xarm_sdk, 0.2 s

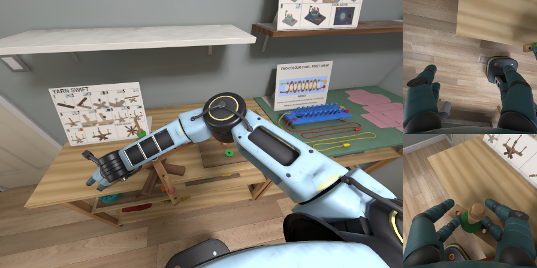R 476 235 115, 45 51 -73, 75 -66 0, 52, tips 19 -34 131, 19 34 131, -19 29 132, -19 -24 130. L 430 517 282, 0 0 -100, 0 -100 0, 112, tips 19 66 131, 19 -66 131, -19 -66 131, -19 66 131. Base. Head -19 46. Camera 129 -23 592, 65 -23 -73, -33 -94 0
right.set_servo_cartesian([475.6, 235.1, 115.1, 179.9, -42.8, 48.6])
right.set_gripper_position(397)
right.move_thumb(18.6, -34.2, 131.2)
right.move_index(18.6, 34.1, 131.2)
right.move_middle(-18.6, 29.4, 132.4)
right.move_ring(-18.6, -23.7, 130.5)
left.set_servo_cartesian([430.3, 517.2, 282.2, 179.9, 0.1, 0.0])
left.set_gripper_position(850)
left.move_thumb(18.6, 66.1, 131.0)
left.move_index(18.6, -66.1, 131.0)
left.move_middle(-18.6, -66.1, 131.0)
left.move_ring(-18.6, 66.1, 131.0)
base.move(0.0, 0.0, 0.0)
head.move(-19.4, 46.5)

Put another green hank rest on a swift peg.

right.set_gripper_position(401)
right.move_thumb(18.6, -35.1, 131.2)
right.move_index(18.6, 35.0, 131.2)
right.move_middle(-18.6, 29.9, 132.4)
right.move_ring(-18.6, -25.2, 130.5)
left.set_servo_cartesian([430.3, 517.4, 282.0, 180.0, 0.1, 0.0])
base.move(0.0, -0.1, 0.0)
